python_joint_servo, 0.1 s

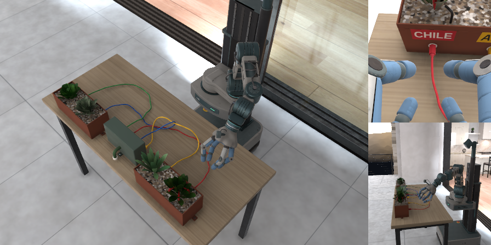R joints -86 39 11 96 34 32 148, 533 410 135, 70 5 -71, -45 -74 -50, 55, tips 0 -37 157, 38 0 157, 0 37 158, -37 0 157. Torso joints 363. Camera 1174 915 1415, -43 -45 -78, -72 70 -1
arm.servo_j([-1.496, 0.687, 0.198, 1.670, 0.591, 0.555, 2.590])
arm.gripper.move(0.055)
arm.move_thumb(0.000, -0.037, 0.157)
arm.move_index(0.038, 0.000, 0.157)
arm.move_middle(0.000, 0.037, 0.158)
arm.move_ring(-0.037, 0.000, 0.157)
torso.move(0.363)

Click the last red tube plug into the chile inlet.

arm.servo_j([-1.560, 0.674, 0.119, 1.691, 0.680, 0.618, 2.567])
arm.move_middle(0.000, 0.038, 0.157)
